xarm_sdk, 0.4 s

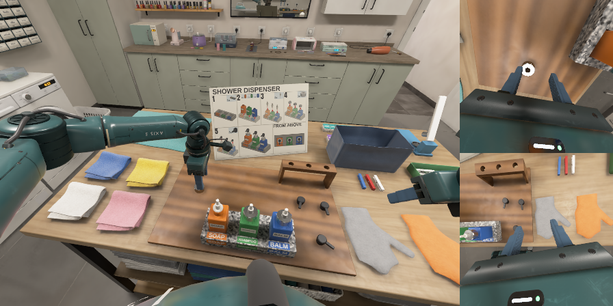R 404 -330 241, 43 6 -90, 16 -99 2, 55. L 514 164 92, -3 1 -100, -100 -4 3, 54. Base. Camera 112 12 578, 74 11 -66, 14 -99 0
right.set_servo_cartesian([404.0, -329.8, 240.8, 178.9, -25.6, 9.9])
right.set_gripper_position(427)
left.set_servo_cartesian([513.6, 163.8, 92.1, 178.4, 0.4, -87.9])
left.set_gripper_position(419)
base.move(0.0, 0.0, 0.0)

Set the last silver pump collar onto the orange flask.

right.set_servo_cartesian([404.0, -329.9, 241.1, 178.9, -25.7, 9.8])
left.set_servo_cartesian([529.9, 184.8, 65.9, 178.8, 0.6, -70.9])
